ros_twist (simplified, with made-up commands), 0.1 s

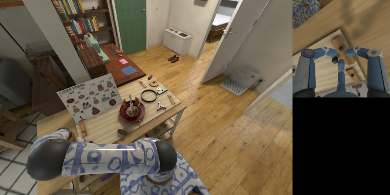R 428 344 58, 0 0 -100, 85 53 1, 25, tips 0 -21 132, 18 10 133, -18 10 132. Base. Camera 5 108 856, 55 -36 -75, -55 -83 0

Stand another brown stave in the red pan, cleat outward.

twist: {linear: {x: 0.008, y: -0.003, z: -0.063}, angular: {x: 0.00, y: 0.00, z: 0.00}}
gripper: {position: 0.025}
thumb: {thumb_x: 0.000, thumb_y: 0.000, thumb_z: 0.000}
index: {index_x: 0.000, index_y: 0.000, index_z: 0.000}
middle: {middle_x: 0.000, middle_y: 0.000, middle_z: 0.000}
cmd_vel: {linear: {x: 0.000, y: 0.000}, angular: {z: 0.00}}
